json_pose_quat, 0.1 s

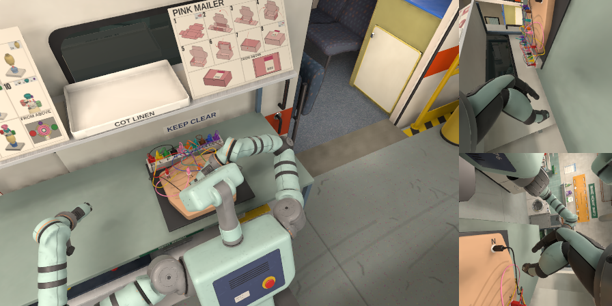R 415 24 165, 41 37 -83, -45 88 18, 17, tips 12 19 104, 13 60 105, 5 37 61. L 475 428 180, 62 28 -73, -41 91 0, 16, tips 13 -19 105, 13 -59 105, 5 -36 62. Base. Camera -221 177 1096, 58 -27 -76, -44 -90 -2
{"right": {"position": [0.415, 0.024, 0.165], "rotation": [0.248, -0.199, 0.937, 0.146], "gripper": 0.017, "thumb": [0.012, 0.019, 0.104], "index": [0.013, 0.060, 0.105], "middle": [0.005, 0.037, 0.061]}, "left": {"position": [0.475, 0.428, 0.180], "rotation": [0.359, -0.195, 0.909, 0.078], "gripper": 0.016, "thumb": [0.013, -0.019, 0.105], "index": [0.013, -0.059, 0.105], "middle": [0.005, -0.036, 0.062]}, "base": [0.000, 0.000, 0.000]}

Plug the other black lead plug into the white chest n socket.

{"right": {"position": [0.428, -0.003, 0.172], "rotation": [0.194, -0.102, 0.959, 0.181], "index": [0.012, 0.060, 0.105], "middle": [0.005, 0.037, 0.062]}, "left": {"position": [0.476, 0.428, 0.179], "rotation": [0.359, -0.195, 0.909, 0.079], "thumb": [0.013, -0.018, 0.105], "middle": [0.005, -0.037, 0.062]}}
